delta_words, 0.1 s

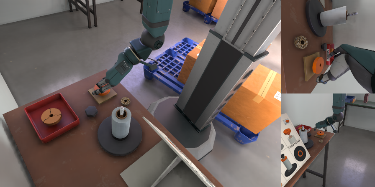R -80 469 431, -59 77 24, -40 -2 -92, 53, tips 15 0 125, 15 93 126, 6 43 74. Camera 1329, 9 76 65, 99 -12 0

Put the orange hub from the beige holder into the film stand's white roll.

R down 2 away 1 tipaway 0 close 1t500502500i500498500m500500500
